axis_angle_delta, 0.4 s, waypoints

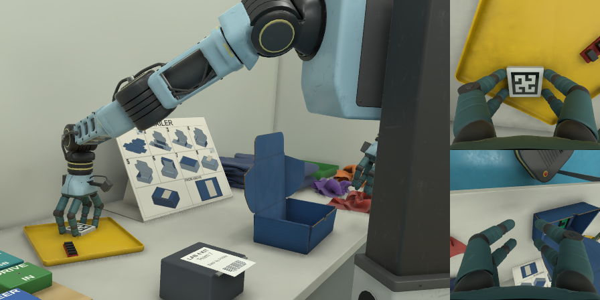R 428 -222 123, -3 43 -90, -66 67 34, 30, tips 19 -23 131, 19 23 131, -19 23 131, -19 -23 131. L 461 550 18, 0 0 -100, -79 61 0, 56, tips 19 36 131, 19 -36 131, -19 -37 131, -19 37 131. Base. Camera -676 522 392, 95 -28 -15, -27 -96 6

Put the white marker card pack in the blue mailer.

right position: 0.0 0.0 0.0; rotation: 1.00 -0.05 0.06 0.1; gripper: 3.0; thumb: 0.0 0.0 0.0; index: 0.0 0.0 0.0; middle: 0.0 0.0 0.0; ring: 0.0 0.0 0.0
left position: 0.0 0.0 0.0; gripper: 3.5; thumb: 0.0 -1.6 -0.3; index: 0.0 2.3 -0.5; middle: 0.0 2.2 -0.5; ring: 0.0 -2.2 -0.5
base: 0.0 0.0 0.0
